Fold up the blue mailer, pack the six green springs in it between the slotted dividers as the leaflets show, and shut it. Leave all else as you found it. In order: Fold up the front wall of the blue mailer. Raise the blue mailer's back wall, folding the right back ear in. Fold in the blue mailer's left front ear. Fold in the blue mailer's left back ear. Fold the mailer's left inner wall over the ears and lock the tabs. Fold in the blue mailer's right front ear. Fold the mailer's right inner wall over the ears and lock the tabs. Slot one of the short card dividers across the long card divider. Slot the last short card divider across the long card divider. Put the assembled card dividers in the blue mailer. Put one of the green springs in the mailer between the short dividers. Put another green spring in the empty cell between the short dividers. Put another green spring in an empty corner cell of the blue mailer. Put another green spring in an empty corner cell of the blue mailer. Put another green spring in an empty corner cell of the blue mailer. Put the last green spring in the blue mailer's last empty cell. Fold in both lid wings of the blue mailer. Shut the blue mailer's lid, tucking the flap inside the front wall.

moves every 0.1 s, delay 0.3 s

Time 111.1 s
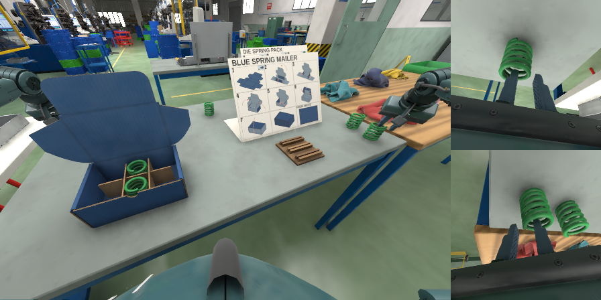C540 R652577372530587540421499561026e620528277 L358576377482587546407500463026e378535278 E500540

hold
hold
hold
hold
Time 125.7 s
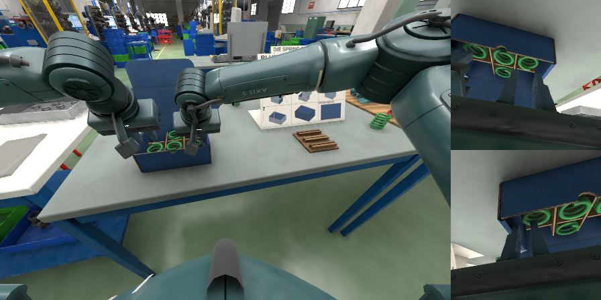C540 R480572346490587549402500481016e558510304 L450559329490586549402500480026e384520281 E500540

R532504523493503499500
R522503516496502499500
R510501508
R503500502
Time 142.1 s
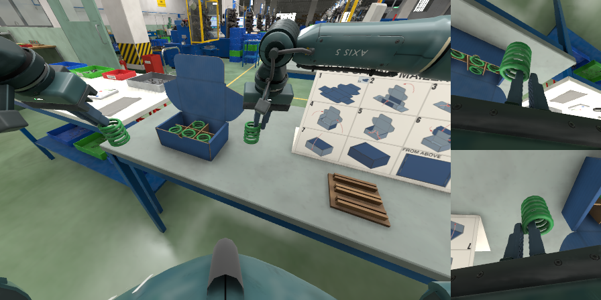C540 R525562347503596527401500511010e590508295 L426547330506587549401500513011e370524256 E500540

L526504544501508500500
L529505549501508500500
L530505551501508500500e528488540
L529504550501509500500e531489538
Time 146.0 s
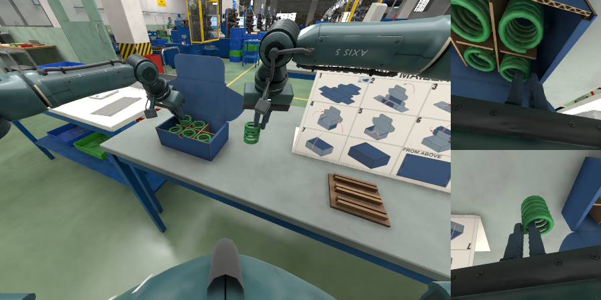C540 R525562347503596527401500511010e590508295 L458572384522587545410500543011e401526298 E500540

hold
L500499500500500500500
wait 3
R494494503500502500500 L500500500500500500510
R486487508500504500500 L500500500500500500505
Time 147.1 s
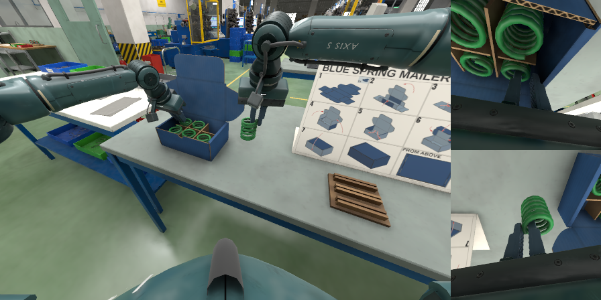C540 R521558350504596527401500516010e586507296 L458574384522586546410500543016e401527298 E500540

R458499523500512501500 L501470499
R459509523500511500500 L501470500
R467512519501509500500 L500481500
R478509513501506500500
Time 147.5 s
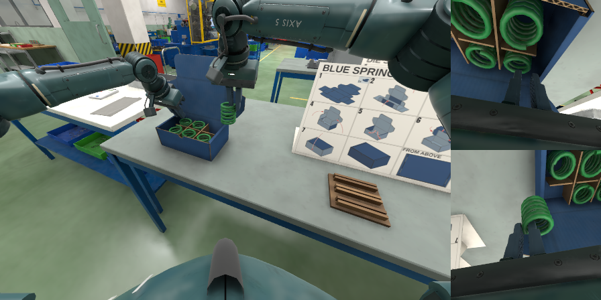C540 R505551359509596526405500532010e565505301 L458568383522586545410500543016e401526298 E500540

R490504507501503500500 L500499500
hold
hold
hold
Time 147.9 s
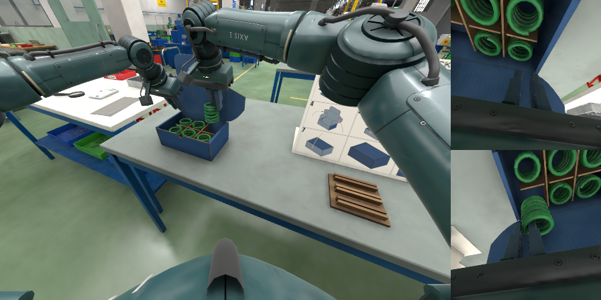C540 R492555365512596524409500542010e544510303 L458561383522586545410500543016e402523298 E500540

hold
hold
hold
L500501500
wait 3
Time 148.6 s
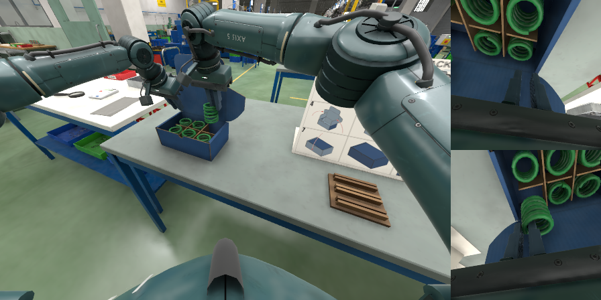C540 R492555366512596525409500543010e543511303 L458561384522586545410500543016e402523298 E500540

R500510504
R499521508
R499526507
R500522503
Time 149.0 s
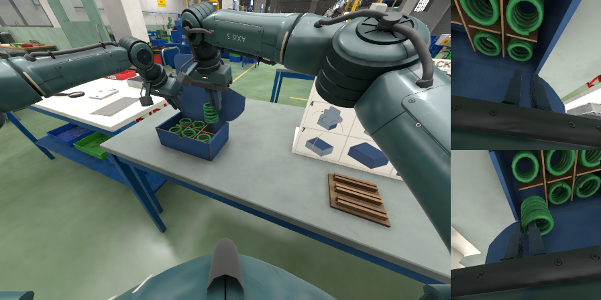C540 R492555366512596525409500543010e543511303 L458562384522586546410500543016e402523298 E500540

R500513500
R500504499
R500500500500501500500
R500499500
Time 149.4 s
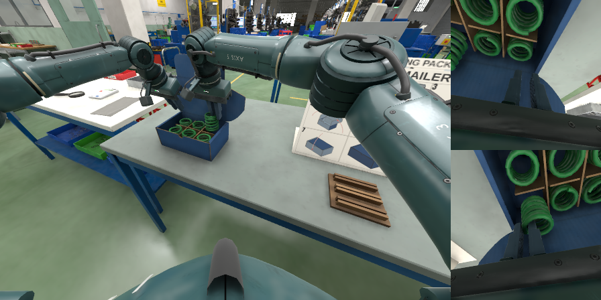C540 R492565368512596525409500542010e543515305 L458562384522586545410500543016e402523298 E500540

hold
R500500499
R500505500
R500512500
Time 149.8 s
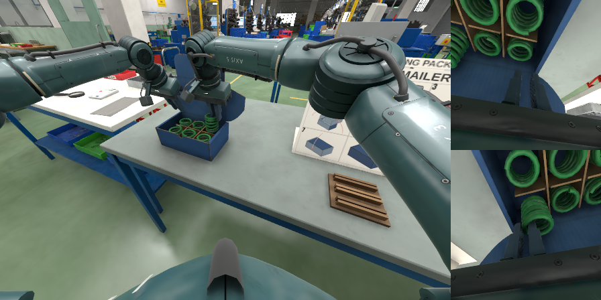C540 R492566368512596525410500543010e543516305 L458562384522586545410500543016e402523298 E500540

R500519500
R500523500
R501521500
R500517500
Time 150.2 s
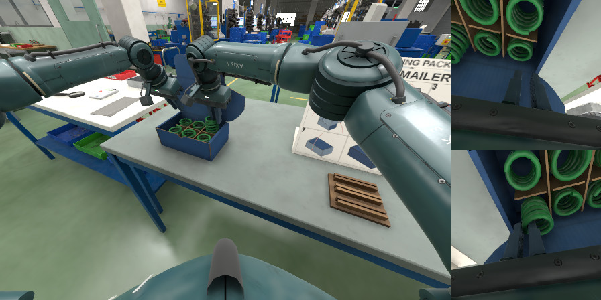C540 R492570368512596525410500543010e543517306 L458562384522586545410500543016e402523298 E500540

R500509500
hold
hold
R500500500
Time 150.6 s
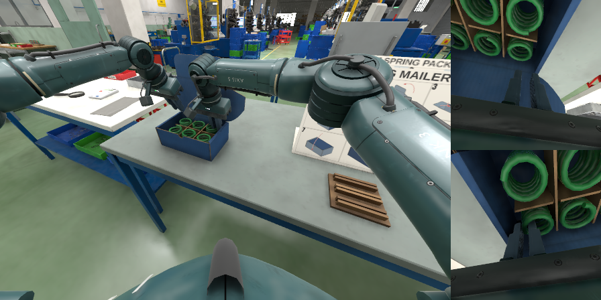C540 R492578368512596525410500543010e545521307 L458562384522586546410500543016e402523298 E500540

hold
hold
hold
R500499500
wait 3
R500499500500500500510 L499500498499501500514
R500500500500500500506 L498499489499504500500
L497498478498508501500
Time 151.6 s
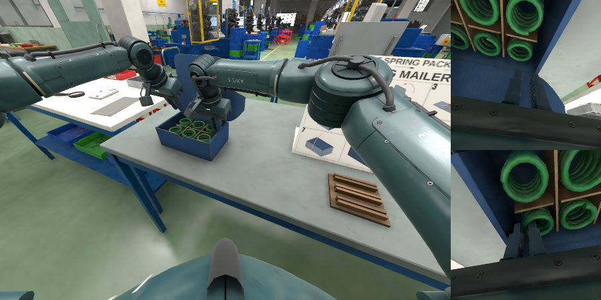C540 R492578368512596525410500543010e545521307 L458562384522586545410500543016e402523298 E500540

L495497462497514502500
R500498500 L494497449496520502500
R500484500 L493496442496522502500e469501473
R501469498500501501500 L493496443496522502500e473500473
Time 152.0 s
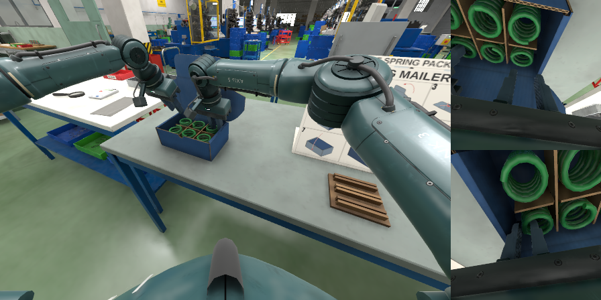C540 R492578368512596525410500543016e545521307 L457561377524588542414500551030e399523296 E500540

R512460491497506504500 L495496455496518502500
R525458483495512507500 L496498469496513501500
R538465475493519510500 L499498484
R544476469491523512500 L500499494499502500500
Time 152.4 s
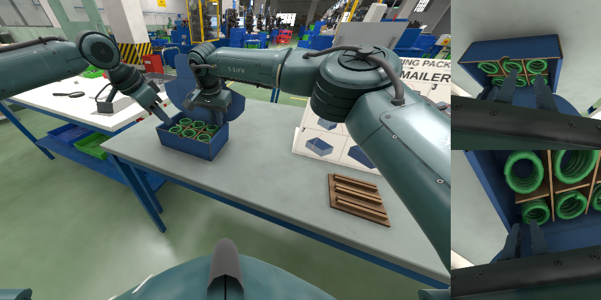C540 R493569367511596524410499544016e545518306 L454560354532590529433500574030e387524285 E500540

R548493467489524513500 L500500499
R547508468489524512500
R540515472491521510500
R529514479493515508500e541507487
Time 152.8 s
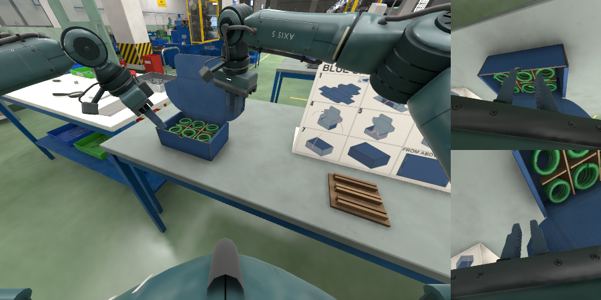C540 R509556357501599512427493568016e564510304 L453559348534591524440502580030e383524282 E500540

R515509489495508505500
R505503497498503501500
hold
hold
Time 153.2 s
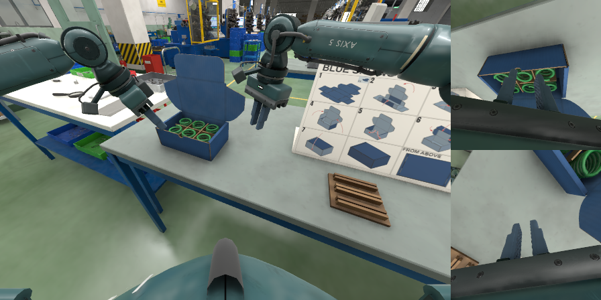C540 R524561346490599503448492585016e588512298 L453559348534591524440502580030e383524282 E500540

hold
B500503497
B501507492
B502512487
B503517482
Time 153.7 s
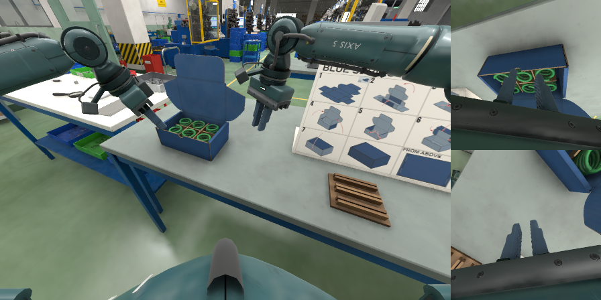C540 R524561346490599502449493586016e589513298 L453559348534591524440502580030e383524282 E500540

B503522476
B504526471
B505530468
B506533465
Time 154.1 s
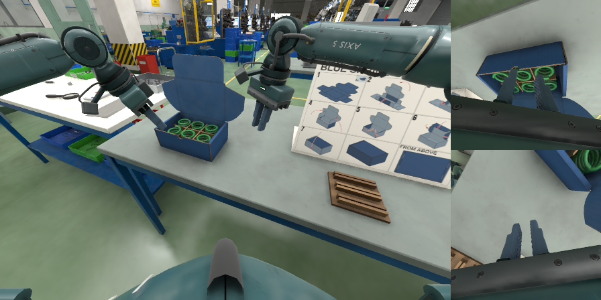C540 R524562346489599502449493586016e589513298 L453559348534591524440502580030e383524282 E500540

B506535463
B506536461
B506537459
B506538458
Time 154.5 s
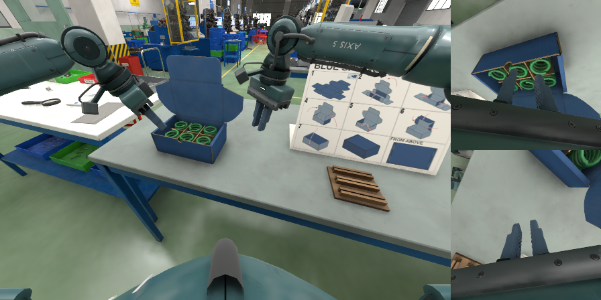C540 R524562346490599502449493586016e589513298 L453559348534591524440502580030e383524282 E500540

B506537460
B506535462
B506534462
B506532465
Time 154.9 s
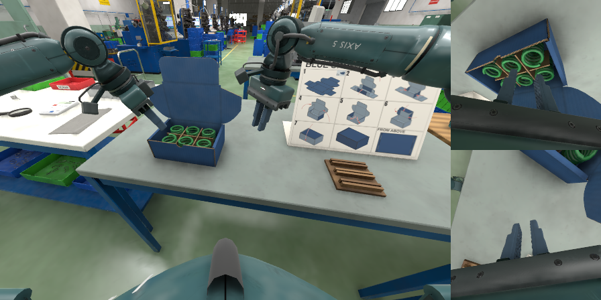C540 R524562346489599502449493586016e589513298 L453559348534591524440502580030e383524282 E500540

B505528469
B504524474
B503520478
B502516482
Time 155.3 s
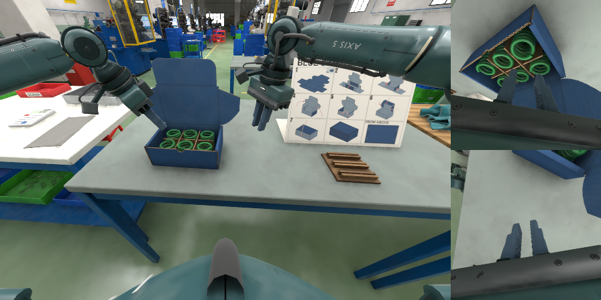C540 R524561346490599502449493586016e589513298 L453559348534591524440502580030e383524282 E500540

B501511488
B501506494
hold
hold
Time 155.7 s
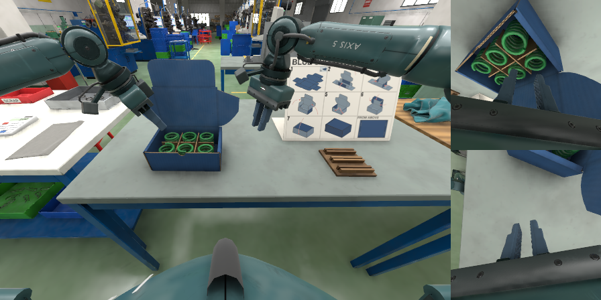C540 R524561346490599502449493586016e589513298 L453559348534591524440502580030e383524282 E500540

hold
hold
hold
R500499500 L500499500
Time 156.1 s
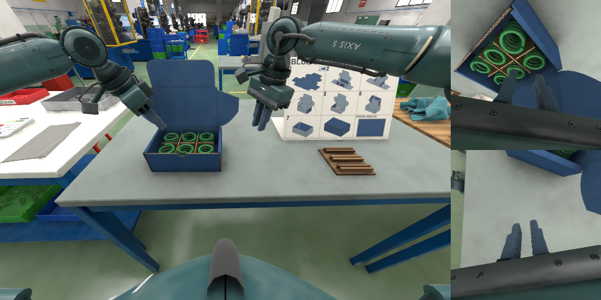C540 R524562346490599502449493586016e589513298 L453559348534591524440502580030e383524282 E500540

R500496500e500496500 L500496500e500496500
R500491500e500490500 L500491500e500490500
R500486500e500485500 L500486500e500485500
R500482500e500482500 L500482500e500482500
R500477500e500479500 L500477500e500479500
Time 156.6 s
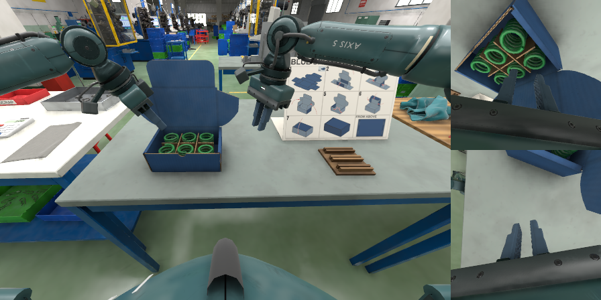C540 R524561346490599502449493586016e589513298 L453559348534591524440502580030e383524282 E500540

R500473500e499477500 L500473500e501477500
R500475500e499477500 L500475500e501478500
R500479500e500479500 L500479500e500480500
R500480500e500479500 L500480500e500479500
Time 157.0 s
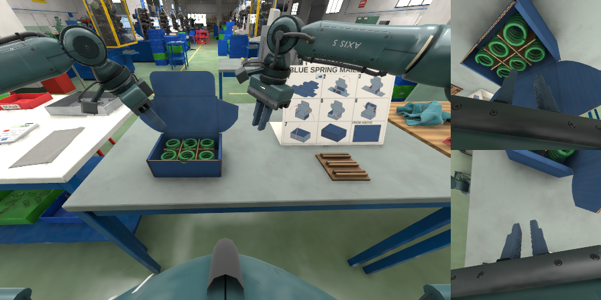C540 R524561346490599502449493586016e589512298 L453558348534591524440502580030e383524282 E500540

R500480500e500480500 L500480500e500479500
R500480500e500480500 L500480500e500479500
R500479500e500480500 L500479500e500480500
R500480500e500480500 L500480500e500481500
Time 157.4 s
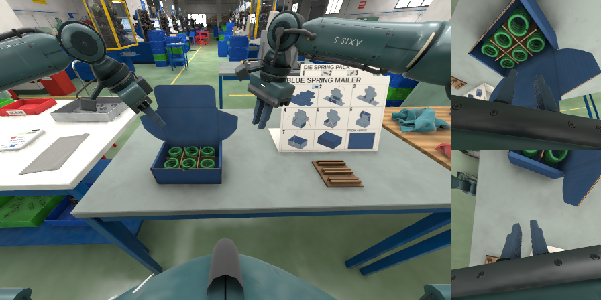C540 R524560346490599502449493586016e589512298 L453557348534591524440502580030e383524282 E500540

R500481500e500480500 L500481500e500481500
R500481500e500480500 L500482500e500480500
R500479500e500480500 L500480500e500480500
R500480500e500480500 L500479500e500480500
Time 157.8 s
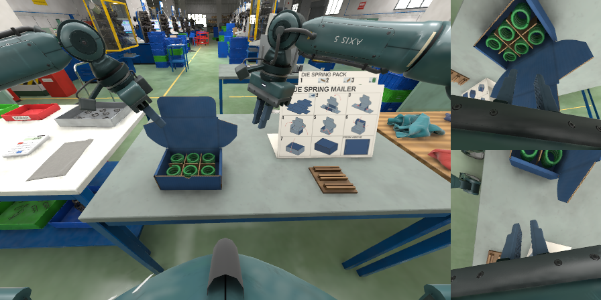C540 R524560346490599502449493586016e589512298 L453557348534591524440502580030e383524282 E500540

R500481500e500480500 L500480500e500480500
R500482500e500481500 L500482500e500480500
R500480500e500481500 L500481500e500481500
R500481500e500481500 L500480500e500481500
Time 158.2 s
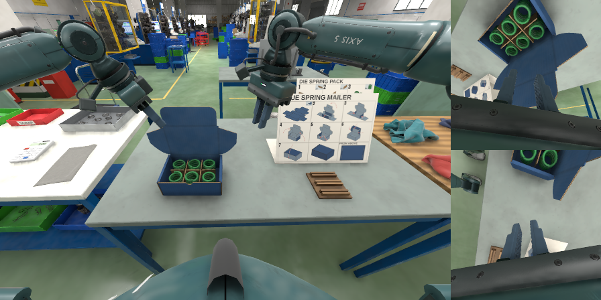C540 R524559346490599502449493586016e589512298 L453557348534591524440502580030e383524282 E500540

R500481500e500481500 L500480500e500481500
R500481500e500481500 L500481500e500481500
R500481500e500481500 L500482500e500481500
R500481500e500481500 L500482500e500481500
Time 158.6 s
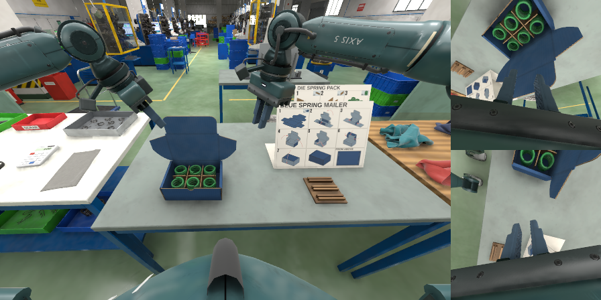C540 R524560346490599502449493586016e589512297 L453557348534591524440502580030e383524282 E500540

R500482500e500481500 L500481500e500481500
R500481500e500481500 L500480500e500481500
R500482500e500482500 L500482500e500482500
R500484500e501482501 L500484500e500483500
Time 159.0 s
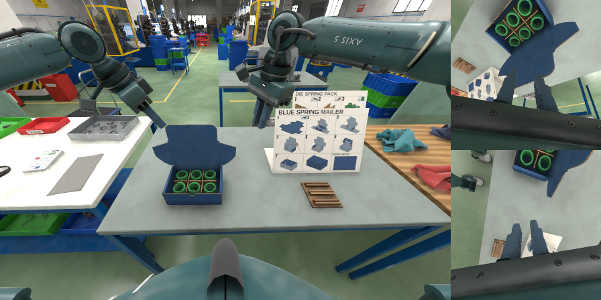C540 R524560346490599502449493586016e589512297 L453557348534591524440502580030e383524282 E500540

R500488500e501483501 L500488500e499483500
R500493500e501489501 L500493500e500489499
R500497500
hold
